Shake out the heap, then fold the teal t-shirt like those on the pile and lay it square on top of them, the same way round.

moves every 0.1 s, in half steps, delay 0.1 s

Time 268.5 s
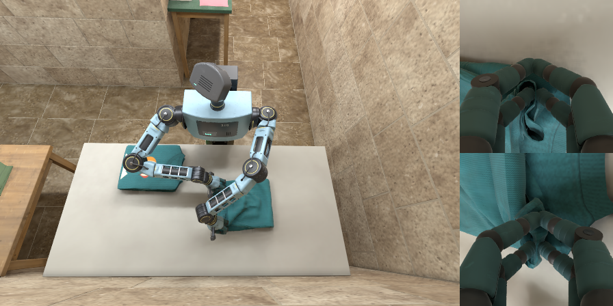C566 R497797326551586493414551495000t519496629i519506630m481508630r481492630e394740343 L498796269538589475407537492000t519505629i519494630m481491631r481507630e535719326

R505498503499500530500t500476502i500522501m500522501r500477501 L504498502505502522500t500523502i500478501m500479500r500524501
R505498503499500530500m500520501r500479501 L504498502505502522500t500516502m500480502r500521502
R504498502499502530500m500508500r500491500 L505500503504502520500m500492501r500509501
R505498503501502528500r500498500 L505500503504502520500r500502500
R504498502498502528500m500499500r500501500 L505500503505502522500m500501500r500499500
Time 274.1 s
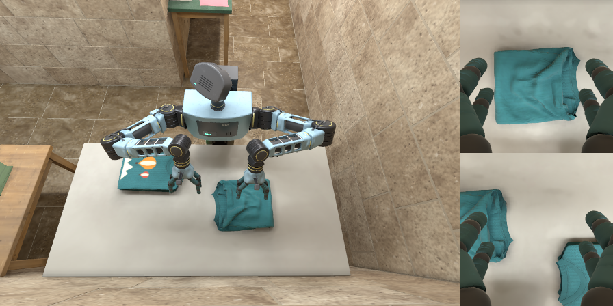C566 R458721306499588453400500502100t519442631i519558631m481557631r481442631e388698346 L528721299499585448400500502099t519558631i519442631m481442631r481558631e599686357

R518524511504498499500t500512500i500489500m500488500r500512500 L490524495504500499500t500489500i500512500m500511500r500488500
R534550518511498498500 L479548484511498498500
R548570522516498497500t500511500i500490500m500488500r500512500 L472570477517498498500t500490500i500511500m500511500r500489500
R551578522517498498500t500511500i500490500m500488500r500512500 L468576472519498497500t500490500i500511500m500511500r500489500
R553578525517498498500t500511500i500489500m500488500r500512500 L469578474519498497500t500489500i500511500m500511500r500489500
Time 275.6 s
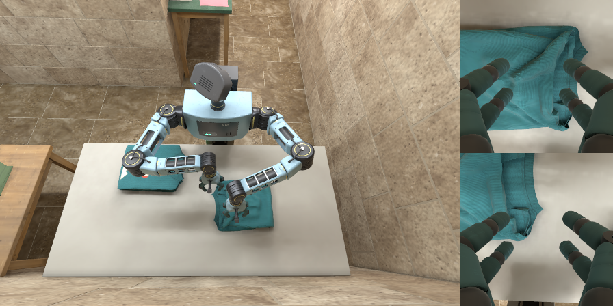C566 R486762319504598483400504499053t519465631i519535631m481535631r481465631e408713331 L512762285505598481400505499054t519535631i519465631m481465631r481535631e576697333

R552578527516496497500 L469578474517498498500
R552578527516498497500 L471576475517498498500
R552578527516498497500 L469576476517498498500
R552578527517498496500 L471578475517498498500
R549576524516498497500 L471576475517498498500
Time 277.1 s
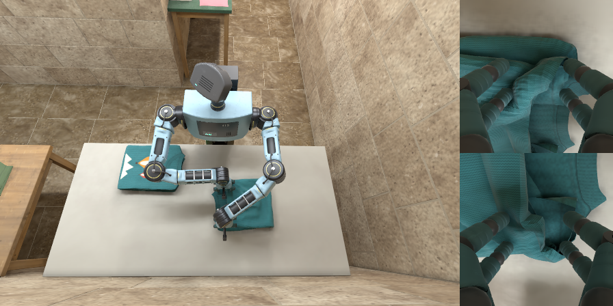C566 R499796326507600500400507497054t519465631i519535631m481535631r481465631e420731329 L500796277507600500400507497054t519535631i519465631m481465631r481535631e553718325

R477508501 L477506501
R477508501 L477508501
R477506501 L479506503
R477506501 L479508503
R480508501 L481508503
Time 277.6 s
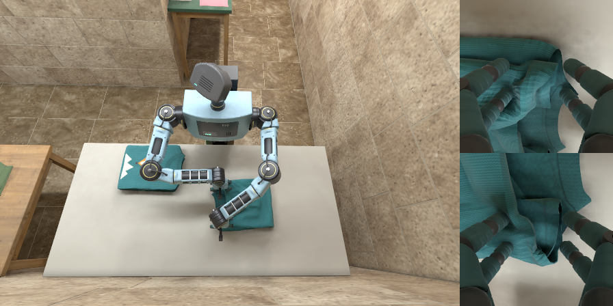C566 R494798326507600500400507497054t519465631i519535631m481535631r481465631e415731330 L496798277507600500400507497054t519535631i519465631m481465631r481535631e548720325

R483510502 L484510503
R487512500 L487510503
R489512502 L490510503
R491508502500500500500
L497504503
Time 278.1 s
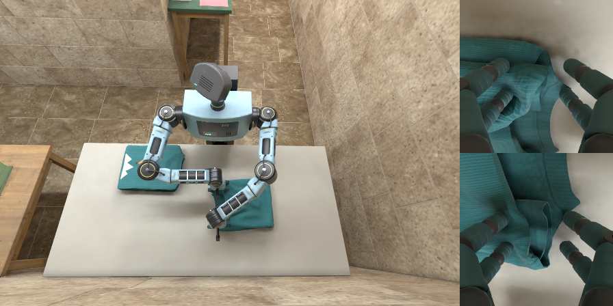C566 R492800326507600500400507497054t519465631i519535631m481535631r481465631e413732331 L493800277507600500400507497054t519535631i519465631m481465631r481535631e545722325

hold
R500502503
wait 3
Rt500501500r500501500
R500504503 L501502504
R501508502 L501506504
L503510503
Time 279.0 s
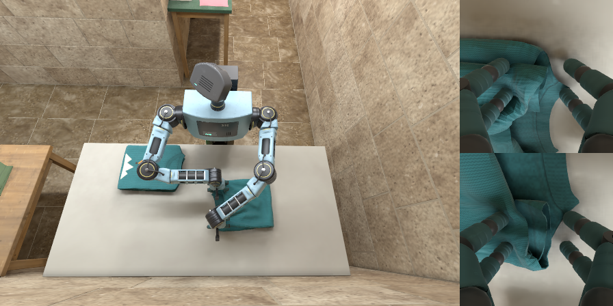C566 R491800326507600500400507497054t519464631i519535631m481535631r481465631e413732331 L492800277507600500400507497054t519535631i519465631m481465631r481535631e545722325

R500504503
hold
Rt500501500 L501504504
R500504503
Rt499502500
hold
R498504501
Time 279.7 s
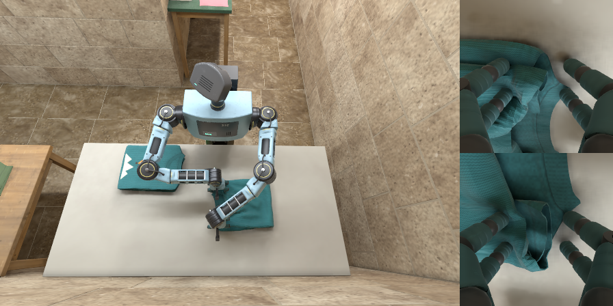C566 R491801326507600500400507497054t518465631i519535631m481535631r481465631e412733331 L493801277507600500400507497054t519535631i519465631m481465631r481535631e545723325

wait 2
R500504503t500504500i500498500m500498500r500503500 Lt500498500i500502500m500503500r500498500
R501504502t501505500i500495500m500495500r500505500 Lt500495500i500505500m500505500r500495500
R503504503 L503502503
R504506502t500505500i500495500m500495500r500505500 L505502503t500495500i500505500m500505500r500495500
Rt500505500i500494500m500495500r500505500 L505504503t500495500i500505500m500505500r500495500
R504506502t500505500i500494500m500495500r500505500 L505504503t500494500i500505500m500505500r500495500
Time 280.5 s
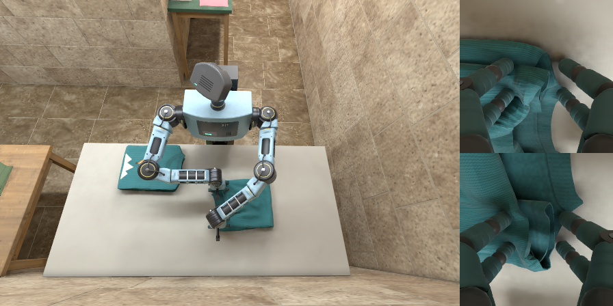C566 R492801326508600500400508497045t519468631i519529632m481529631r481468631e413733331 L493801277507600500400507497042t519528631i519470631m481467631r481530631e545723325

Rt500500499i500494500m500495500r500505500 L505504503t500494500i500506500m500500501r500495500
R504506502t500499500i500494500m500494500r500505500 L507504502t500494500i500506500m500499501r500495500
Ri500494500m500494500r500506500 L507504502t500494500i500506500m500499500r500494500
R504504502i500494500m500494500 L508504503t500494500i500506500r500494500
R505506503i500494500m500494500r500506500 L508504503t500494500i500506500r500494500
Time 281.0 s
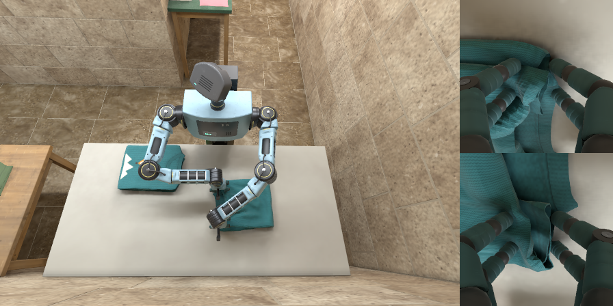C566 R493801326508600500400508497036t519469631i519521632m481521631r481472632e414733331 L494801277507600500400507497025t519519631i519478631m481469631r481524631e546722325

R507506502i500493500m500494500r500506500 L508504503t500494500i500506500r500494500
Ri500493499m500494499r500506499 L508506503t500494500i500506500r500494500
R507504502i500493499m500494499r500506499 L510506502t500494500i500506500r500494500
Ri500493499m500494499r500506499 Lt500494500i500507500r500494500
R507506502m500495500 L510504502t500493499i500507499r500494499
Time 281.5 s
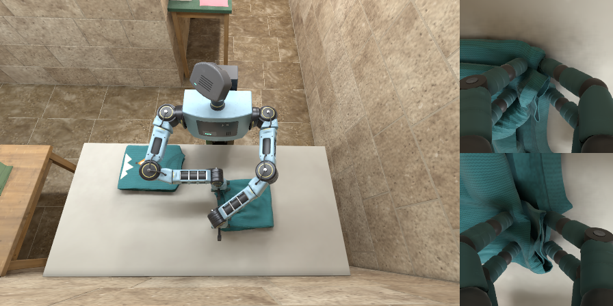C566 R494801326507600500400507497028t519469631i519513631m481514631r481475631e415733330 L495801277507600500400507497011t519511632i519484632m481470630r481517632e547722325

R507506502i500494500m500495500r500505500 Lt500493499i500508499r500493499
R507506502i500495500m500495500r500505500 L510506502t500493499i500504499r500494500
R507504502i500494500m500495500r500501500 L510506502t500498499r500494500
R507504502i500494500m500494500 L510506502r500494500
R507506502i500493499m500494500 L510506502r500494500
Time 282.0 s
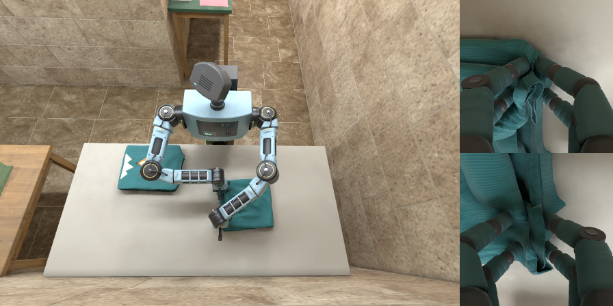C566 R495801326507600500400507497023t519469631i519508632m481509632r481477631e416733330 L496801277507600500400507497006t519508632i519486632m481470630r481510632e548722325

Ri500493499m500494500 Lr500493499
R504504502i500493499m500493499r500501500 Lr500493499
R504504502t500502500i500494498m500492498r500504499 Lt500497499i500506498m500502501r500494498
Rt500521494i500472481m500471481r500530487 L504504502t500480489i500531483m500530491r500472482
R504506502t500536484i500457457m500457458r500549467 Lt500467476i500547460m500549472r500458459
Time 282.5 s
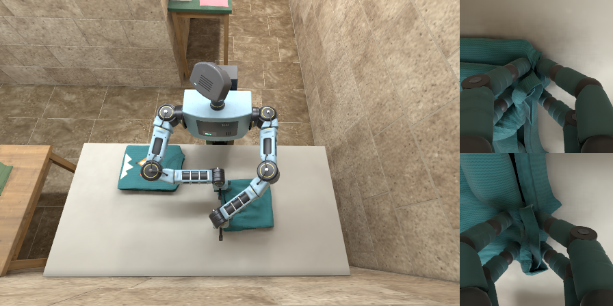C566 R496801326507600500400507497009t519473630i519498630m481500630r481480630e417733330 L497801277508600500400508497001t519505630i519488631m481474630r481499629e549722325

Rt500541476i500456443m500456444r500553451 L503506503t500463467i500551444m500554457r500458446
Rt500538478i500458446m500457445r500553452 Lm500550460r500460449
Ri500459447r500552452 Lt500464468i500550445
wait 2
R498500501 L501498502
R498494501 L501494502
R498488501 L501488502
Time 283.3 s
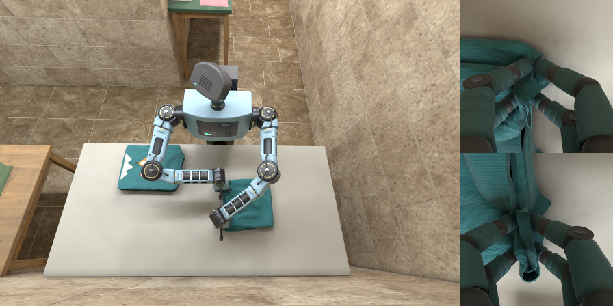C566 R496801326507600500400507497002t519477629i519496628m481499629r481481630e417733330 L497801277507600500400507497000t519505630i519489631m481479629r481497628e549722325

R501482502 L501484504500500503500
R503474503500500503500 L503474503
R503466503500500506500 L504464505500500506500
R504460502500500506500 L505458503500500506500
R504458502500500506500 L505456503500500506500
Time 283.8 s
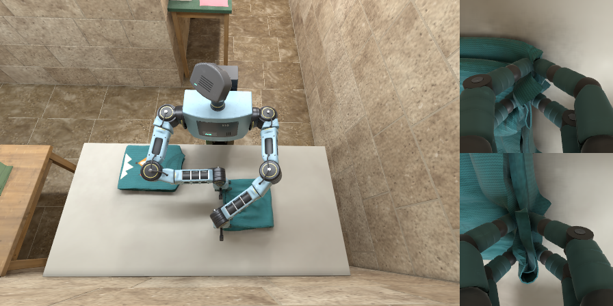C566 R496796326506600500400506497002t519477629i519495628m481499629r481481630e418730329 L497796277505600500400505497000t519505630i519489631m481479629r481497628e552719325

R504456502500500506500i500459447 L505456503500500506500
R504456502500500506500 L505454503501500507500
R505456503501500507500 L505456503501500507500
R505458503501500507500 L504458502
R503470503 L504470502500500503500
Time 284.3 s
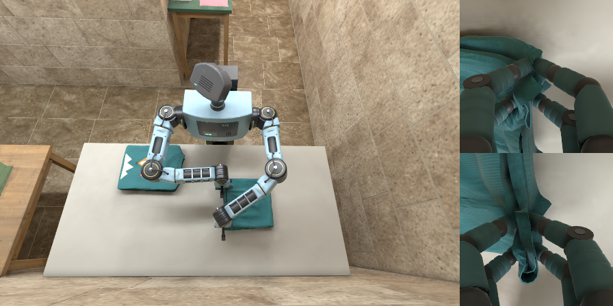C566 R497787326502600500400502497002t519477629i519495628m481499629r481481630e421726328 L498787277501600500400501497000t519505630i519489631m481479629r481497628e557714325

L503484503
R500494503
hold
hold
hold
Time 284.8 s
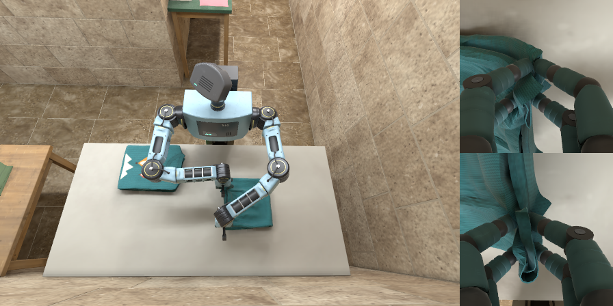C566 R497784326500600500400500497002t519477629i519495628m481499629r481481630e421725328 L499784277500600500400500497000t519505630i519489631m481479629r481497628e557714325

hold
hold
R498502501 L498500504
hold
hold
L500500503
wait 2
R505484503 L508484503500500503500
R514468504 L514466504500500506500
R520454504 L520452504499500508500
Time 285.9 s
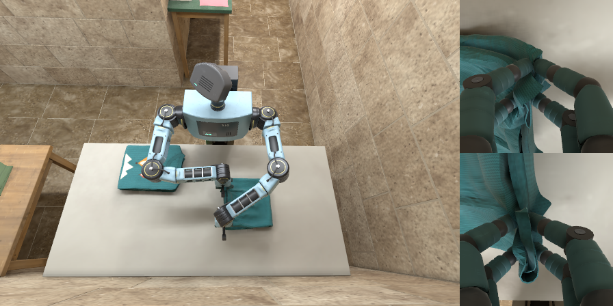C566 R497783326500600500400500497002t519477629i519495628m481499629r481481630e422724327 L499784277499600500400499497000t519505630i519489631m481479629r481497628e559713325

R522450505 L522448505499500508500
R522448505 L524448506501500507500
R522448505 L522448505501500507500
R522450505 L522448505501500507500
R522450505 L522448505501500507500
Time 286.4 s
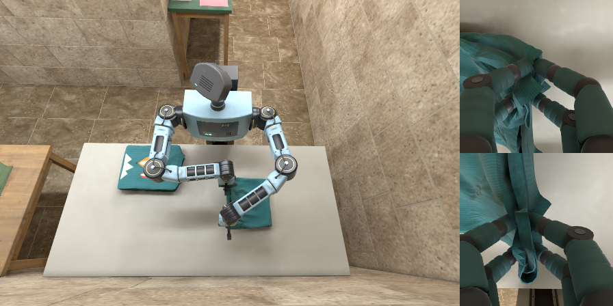C566 R502773326500600500400500497002t519477629i519495628m481499629r481481630e426719327 L503773278494600500400494497000t519505630i519489631m481479629r481497628e566708327

R522450505 L522448505501500507500
R519450507497502500500 L521448506501500507500
R511448507 L514448507501500507500
R502448509 L502446509499502508500
R494446508500502500500 L492446509499502508500
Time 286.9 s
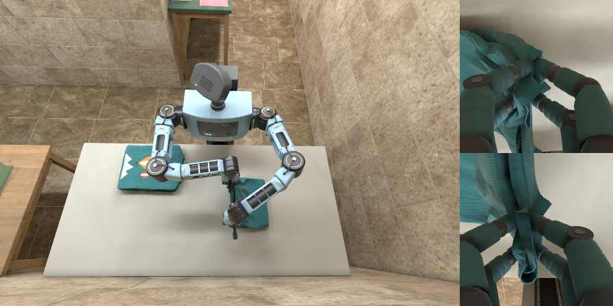C566 R506762327500600499400500498002t519477629i519495628m481499629r481481630e430714326 L507762278488599500401488497000t519505630i519489631m481479629r481497628e572705329

R491446508 L489446509499502508500
R489446509 L489446509501502510500
R489448509 L489448509501502510500
R491448511e495468504 L489448509501502510500
R491450508500502500500e492456507 L489450509499502508500
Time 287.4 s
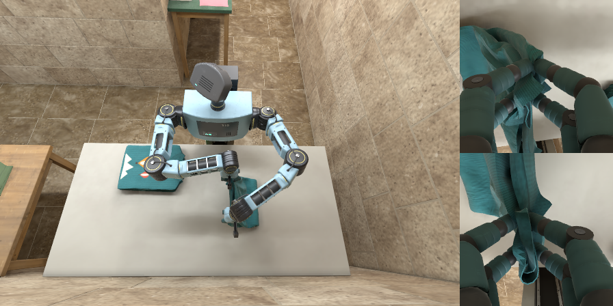C566 R504751328500600500400500498002t518477629i519495628m481499629r481481630e429709327 L505751279482598500402482498000t519505630i519489631m481479629r481497628e573702330

R494464505e492462507 L492464507
R495480504
hold
R500498503 L500498503
hold
